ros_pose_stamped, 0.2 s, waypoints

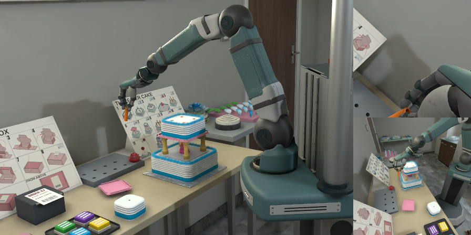R 531 -396 1060, 18 -16 -97, 73 -64 25, 5, tips 16 35 125, 24 56 125, 6 55 126. Base. Camera 332 1171 1413, 1 -97 -25, -100 1 -5
pose: {position: {x: 0.5305, y: -0.3962, z: 1.0596}, orientation: {x: 0.905, y: 0.407, z: 0.051, w: 0.112}}
gripper: {position: 0.0051}
thumb: {thumb_x: 0.0157, thumb_y: 0.0353, thumb_z: 0.1247}
index: {index_x: 0.0242, index_y: 0.0558, index_z: 0.1251}
middle: {middle_x: 0.0062, middle_y: 0.0550, middle_z: 0.1258}
base: {forward: 0.0000, left: 0.0000, turn_left: 0.000}

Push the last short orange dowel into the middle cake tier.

pose: {position: {x: 0.4772, y: -0.4096, z: 1.0596}, orientation: {x: 0.918, y: 0.370, z: 0.052, w: 0.128}}
gripper: {position: 0.0000}
thumb: {thumb_x: 0.0151, thumb_y: 0.0405, thumb_z: 0.1233}
index: {index_x: 0.0239, index_y: 0.0538, index_z: 0.1243}
middle: {middle_x: 0.0060, middle_y: 0.0522, middle_z: 0.1244}
base: {forward: -0.0001, left: 0.0000, turn_left: 0.000}
